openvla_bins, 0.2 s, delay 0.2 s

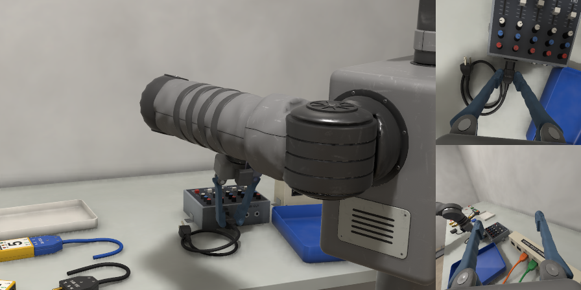R 366 -120 1725, -96 -2 28, 28 -21 93, 124. L 28 163 1624, -12 86 49, 94 -6 34, 24. Camera 1446, 2 -97 -25

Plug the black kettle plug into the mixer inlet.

128 128 128 128 128 128 255 127 128 129 128 128 128 0
